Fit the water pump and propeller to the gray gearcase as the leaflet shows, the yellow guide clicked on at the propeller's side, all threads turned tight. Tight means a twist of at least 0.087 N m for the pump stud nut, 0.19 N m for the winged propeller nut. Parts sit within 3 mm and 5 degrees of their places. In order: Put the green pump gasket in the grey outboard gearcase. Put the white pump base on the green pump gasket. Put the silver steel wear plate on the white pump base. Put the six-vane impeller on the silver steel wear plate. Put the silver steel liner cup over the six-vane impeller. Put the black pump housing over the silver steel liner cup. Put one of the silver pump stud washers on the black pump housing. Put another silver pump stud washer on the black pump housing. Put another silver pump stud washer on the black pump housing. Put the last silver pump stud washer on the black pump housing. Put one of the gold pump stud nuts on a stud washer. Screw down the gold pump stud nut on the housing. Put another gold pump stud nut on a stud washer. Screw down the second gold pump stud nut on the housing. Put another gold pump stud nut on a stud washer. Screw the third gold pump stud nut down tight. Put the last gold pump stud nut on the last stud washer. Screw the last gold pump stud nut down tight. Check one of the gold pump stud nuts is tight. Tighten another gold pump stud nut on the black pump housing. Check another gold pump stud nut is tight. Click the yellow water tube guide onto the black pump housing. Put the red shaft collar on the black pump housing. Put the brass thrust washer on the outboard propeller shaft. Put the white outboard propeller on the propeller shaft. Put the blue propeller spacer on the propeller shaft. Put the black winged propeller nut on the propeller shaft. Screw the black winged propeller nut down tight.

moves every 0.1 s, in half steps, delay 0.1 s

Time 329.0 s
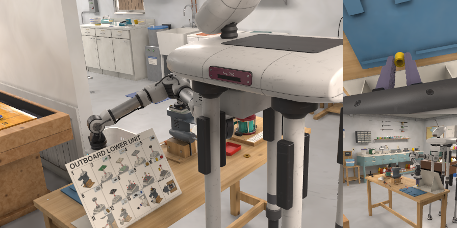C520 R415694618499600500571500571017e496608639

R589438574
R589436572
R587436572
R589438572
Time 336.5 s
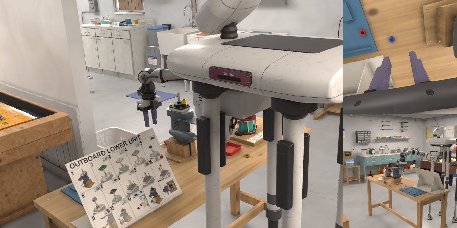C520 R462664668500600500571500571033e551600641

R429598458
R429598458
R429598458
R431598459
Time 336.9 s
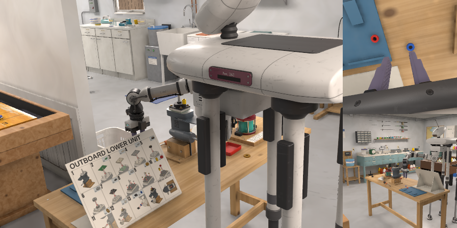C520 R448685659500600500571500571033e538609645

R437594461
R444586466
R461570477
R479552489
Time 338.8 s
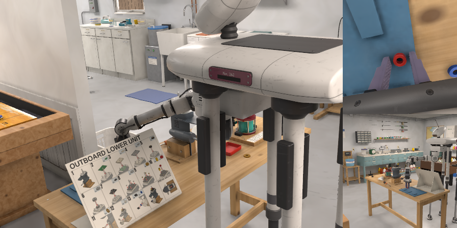C520 R433714650500600500571500571033e520626646

hold
R500500500500500500496
hold
R500500500500500500496
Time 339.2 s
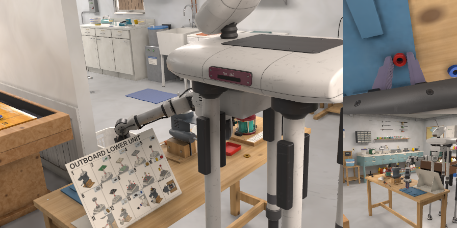C520 R433714650500600500571500571025e520626646

hold
R500500500500500500496
hold
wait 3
R507470505e512490502
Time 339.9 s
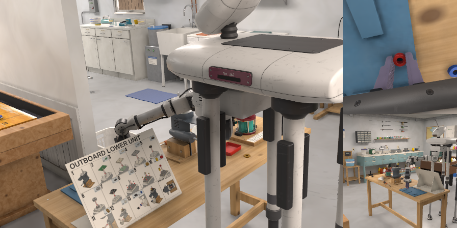C520 R433714650500600500571500571021e520626646

R517438512
R537410529
R557400542
R568394551
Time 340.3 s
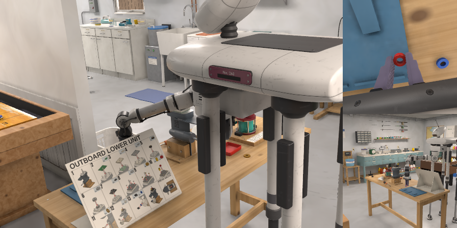C520 R437703653500600500571500571021e525621646

R572396552
R572396552
R574398554
R574398554
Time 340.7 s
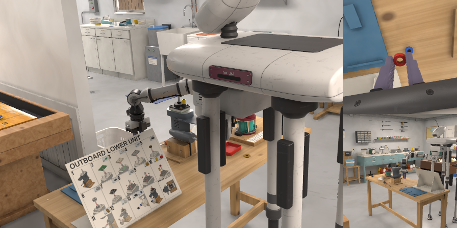C520 R451681664499600500571500571021e540609645

R574398554
R572398554
R572398554
R574398554
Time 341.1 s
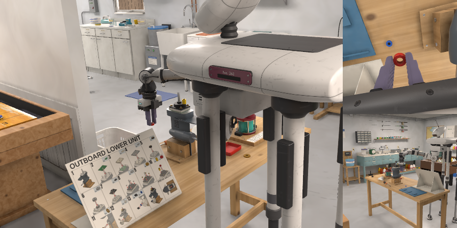C520 R466660675499600500571500571021e551599641

R576398554
R575402556
R575406556
R577420559
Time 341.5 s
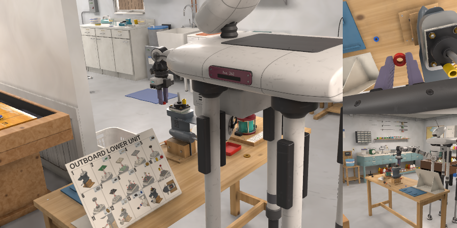C520 R481639686499600500571501571021e557591636

R575442556
R559482542500502498500
R537516527
R517522512500500498500
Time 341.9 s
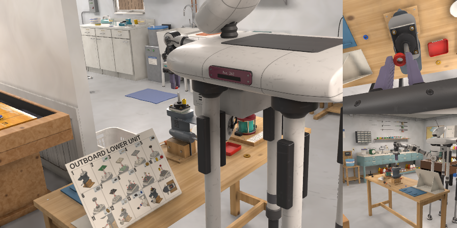C520 R496627697499600500571501571021e559588634

hold
hold
R500500500
R500502500
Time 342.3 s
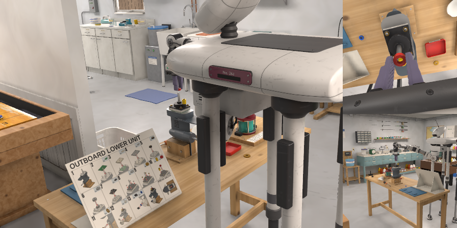C520 R498629699500600500571500571021e560589635

R498508498
R497514496
R498516498
R500514500
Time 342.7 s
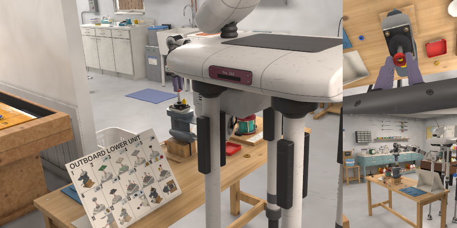C520 R498631698500600500571500571021e560589635

R500510500
R500504500
hold
hold
R500514500
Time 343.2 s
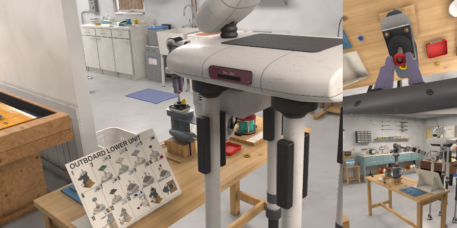C520 R498633699500600500571500571021e561590635

R500530500
R500542500
R500542500
R500534500
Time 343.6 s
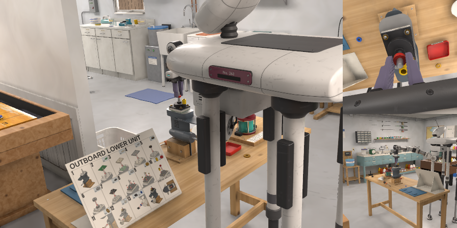C520 R498639699500600500571500571021e562593635

R500526500500500500510
R500514500500500500509
hold
hold
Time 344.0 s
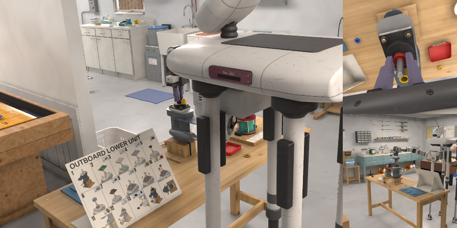C520 R498643699500600500571500571022e563595636

hold
hold
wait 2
R500478500
R500456500
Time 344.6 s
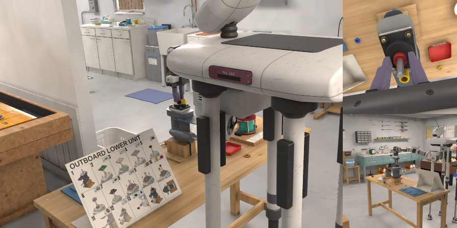C520 R498643699500600500571500571030e563595636

R500434500
R500430500
R500438500
R500458500
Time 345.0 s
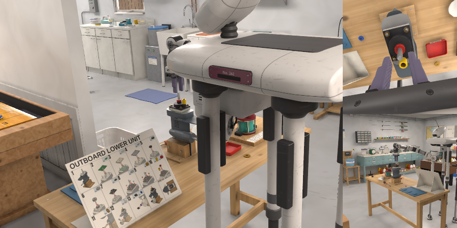C520 R498630699500600500571500571030e560590635

R500478500
R500492500
hold
hold
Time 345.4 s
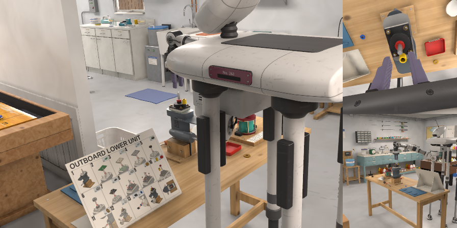C520 R498626699500600500571500571030e559587634

hold
B500499500
B500497499
B501494499
B501492499
B501489499
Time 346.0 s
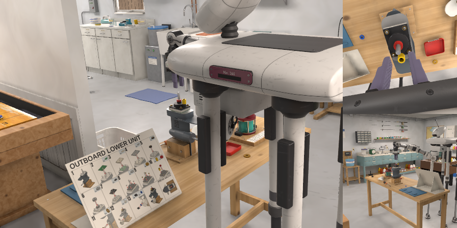C520 R499626699500600500571500570030e560587635

B500487499
B501485499
B501483499
B501481498
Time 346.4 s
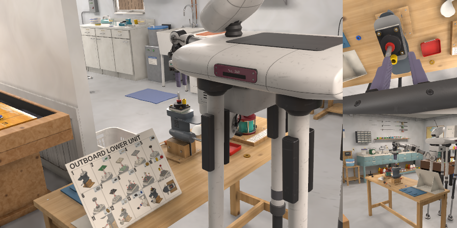C520 R503626703500600500571500570030e564587639

B501478498
B502476498
R500500500 B502474498
B502472497
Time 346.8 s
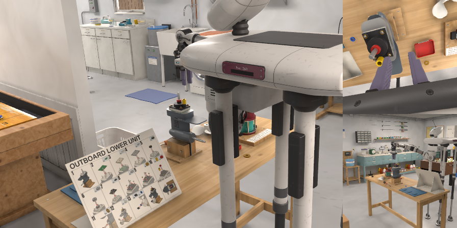C520 R510626710500600500572500570030e571587645

B502470497
B502468497
B502467497
B502465497
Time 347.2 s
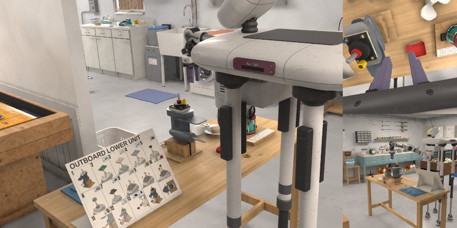C520 R520626719500600500572500569030e580587654

B502463497
B502461497
B503460496
B503459496
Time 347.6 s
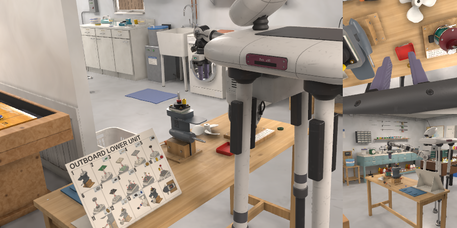C520 R533626730500600500573500569030e592587664

B503458496
B503456497
B503455496
B503454496
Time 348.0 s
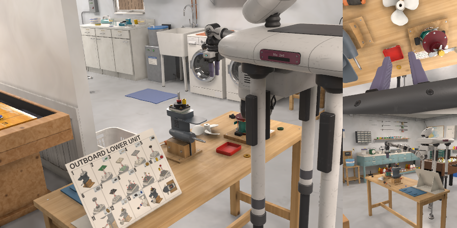C520 R547626743500600500573500568030e606587676

B503454496
B503453496
B503453496
B503452496
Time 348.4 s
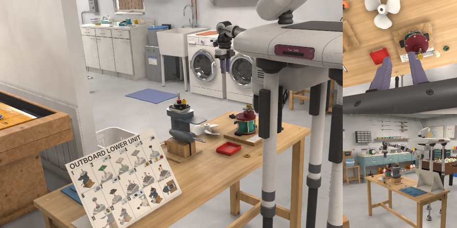C520 R564626756500600500574500567030e622587689

B503451496
B503451495
B503451495
B503451495
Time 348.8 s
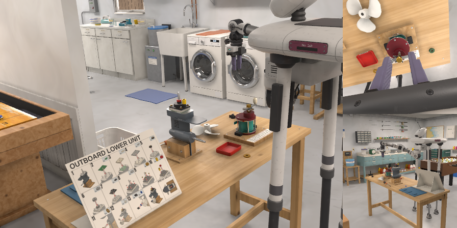C520 R581626771500600500575500566030e638587703

B503451496
B503452496
B503452496
B503452496
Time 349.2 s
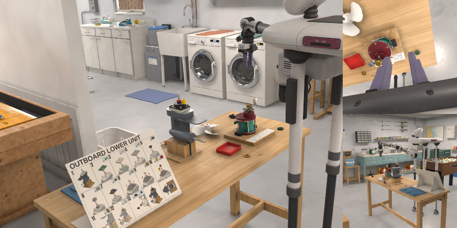C520 R599626785500600500576500565030e655587716

B503453496
B503454496
B502454496
B502455496
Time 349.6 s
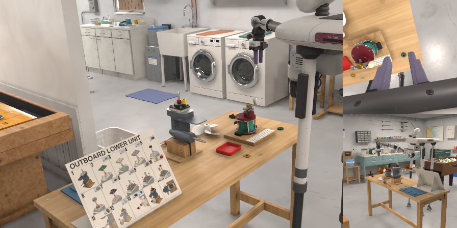C520 R616626798500600500577500564030e671587729

B503456496
B503458496
B503459496
B502460496
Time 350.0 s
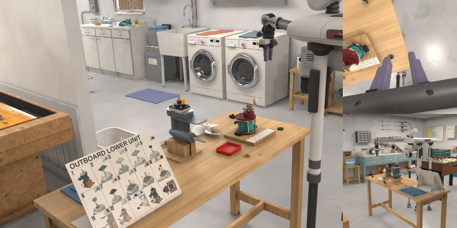C520 R632626811500600500577500563030e687587741

B502461497
B502463497
B503465497
B503466497
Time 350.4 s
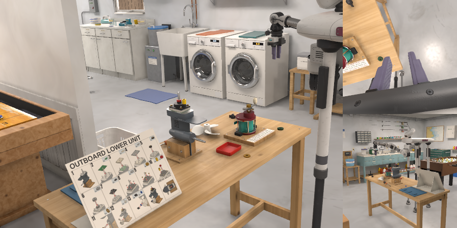C520 R647626821500600500578500563030e700587751

B502468497
B501470497
B501472497
B502474498
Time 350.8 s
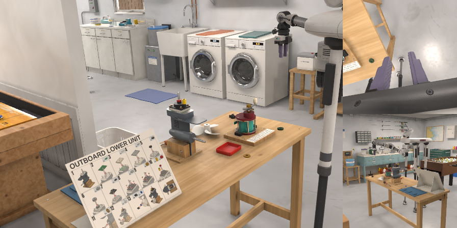C520 R659626830500600500579500562030e712587759

B502476498
B502478498
B501480498
B501482499
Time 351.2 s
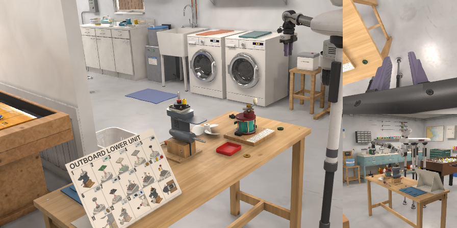C520 R668626837500600500579500561030e721587765

B501485499
B501487499
B501489499
B501491499
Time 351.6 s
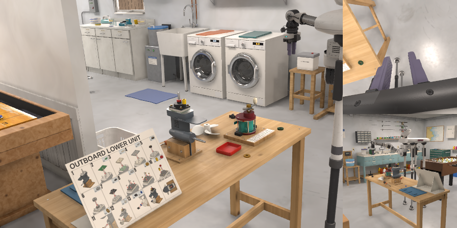C520 R674626841500600500579500561030e726587769

B500494499
hold
hold
hold
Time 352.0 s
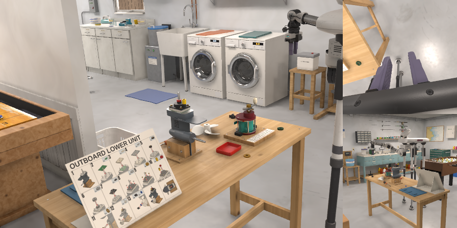C520 R676626843500600500579500561030e729587771

hold
hold
hold
hold
R490484485500500500518
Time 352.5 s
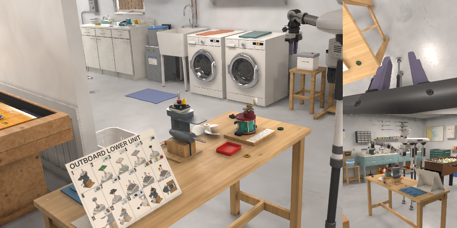C520 R676626843500600500579500561030e729587771

R477470463500498500500
R455480429500496500500
R438502405500494500500
R428518392500492500500
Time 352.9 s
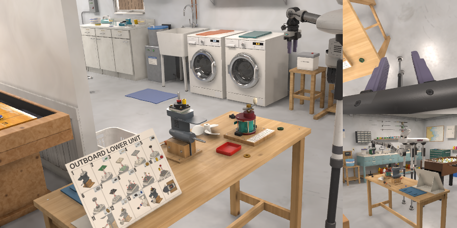C520 R672622835500600500579500562048e730584769

R426520387500492500500
R426522385498494502500e512520504
R426522385498494502500e503522510
R428522390498492502500e490508511
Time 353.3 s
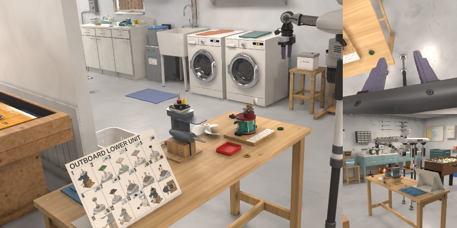C520 R657626812501600500575499566048e734584766

R426520387500492500500e480498512
R426520385500492500500e470518526
R426522387498494500500e460518531
R426522389498494502500
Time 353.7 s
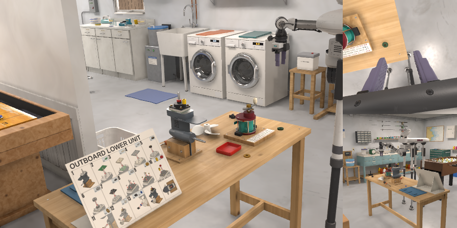C520 R643631789501600501572499570048e731586769

R426522387498494502500e437506532
R428522386500492500500e424516538
R428526390500492500500e415508533
R428532392498492502500e403518534
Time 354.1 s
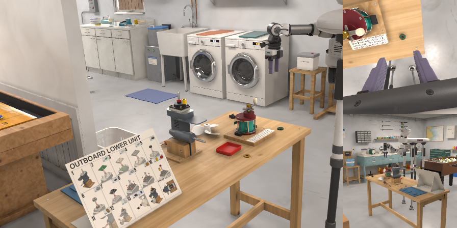C520 R628635766500600501568499573048e718587776

R430536392498494502500e393522530
R432544392498492500500e388514522
R433552396500492500500e386500507
R437562399500492500500
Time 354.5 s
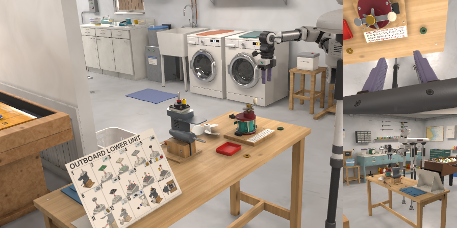C520 R614643743500600500565500576048e696590781

R438570403500494502500
R441578410498494502500
R443584414498492502500
R446590418498492500500
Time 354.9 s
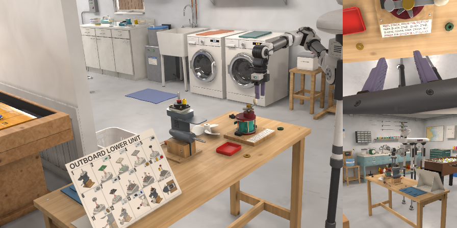C520 R602657723500600501561499579048e672591780

R448596422500492500500e389546473
R449600425500494502500
R451602425500494502500
R453600425500494502500
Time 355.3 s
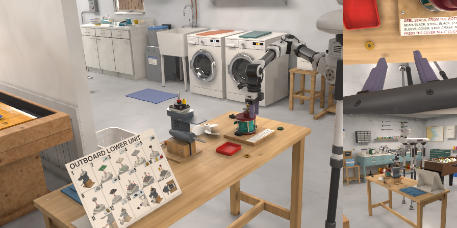C520 R591676707501600500556499583048e649599774

R451600427500492502500
R454598433500492502500
R461592442500494500500
R473574460
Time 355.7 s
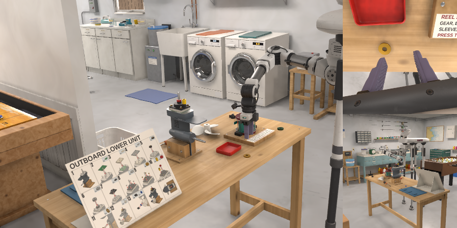C520 R582697691500600500552500585048e630611764

R483554478
R493530493
hold
hold
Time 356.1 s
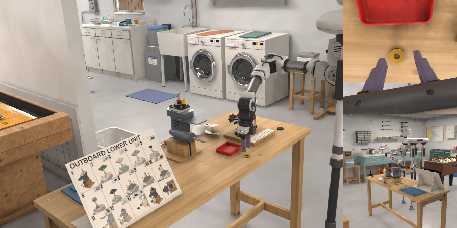C520 R578709685501600500551499586048e623619758

hold
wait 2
R498500500
hold
hold
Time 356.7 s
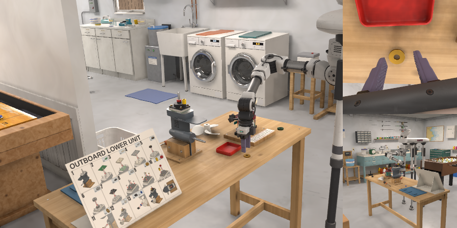C520 R578709685500600500551500586048e623619758

hold
R504516488
R505532478
R504540482
R501536494
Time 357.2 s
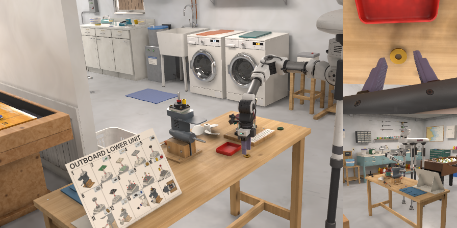C520 R578712683500600500551500586048e622621756

R500522500
R500508500
hold
R500504500500498500460
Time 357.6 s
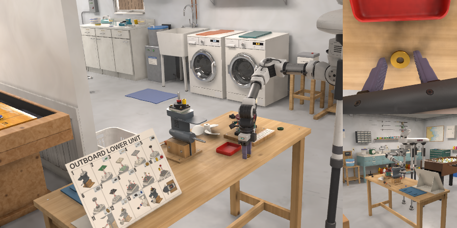C520 R578716683500600501551499586048e621624755

R500504500498498500460
R500504500498500500460
hold
R498504498500500502464
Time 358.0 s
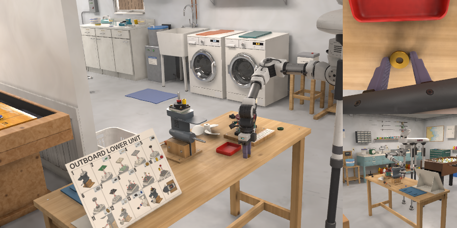C520 R578716683500600500551499586031e621624756

hold
hold
hold
R491480493
R480458485502500502500
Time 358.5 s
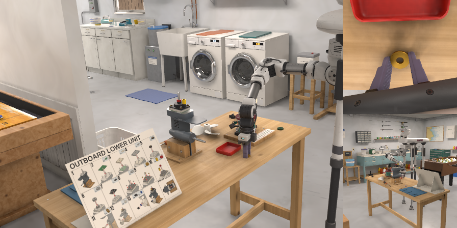C520 R578716683500600501551499586031e621624755

R460452479516500516500
R449462475532500530500
R443470474543500540500
R443472474547500544500
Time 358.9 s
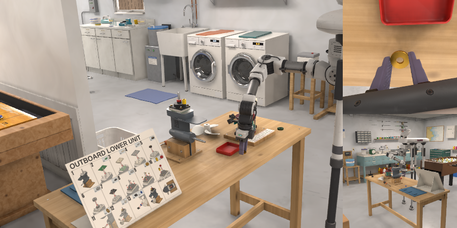C520 R571708679489599511551496586031e615617748

R445474475547500544500
R445474475545500544500
R447472475545500544500
R447470473545500544500
